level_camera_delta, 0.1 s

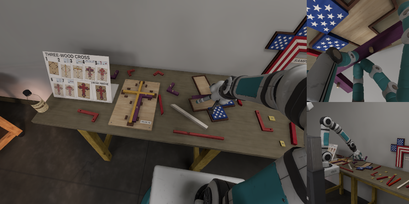R 316 581 489, 13 82 56, -7 -56 83, 8, tips 0 -11 145, 90 -29 145, 7 11 146, -7 11 146, -90 -29 145. Base. Camera 705, 0 79 61, 100 0 0

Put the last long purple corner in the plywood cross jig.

R499500500500500500492t500513492i500500500m494490493r506491494l499499500 B517550501
